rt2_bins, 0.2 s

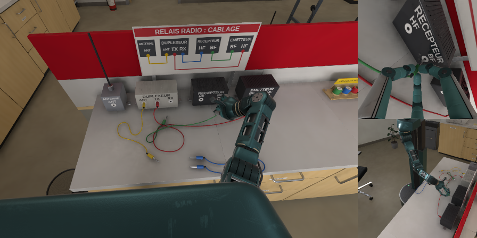R 278 607 58, -4 78 -62, 85 35 39, 11, tips 0 -14 152, 10 6 150, -14 8 153. Base. Head 86 52. Camera 35 75 653, 4 61 -79, 100 -7 0

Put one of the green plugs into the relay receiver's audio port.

0 128 132 128 128 128 128 255 128 128 128 128 128 128 128 128 128 128 128 128 128 128
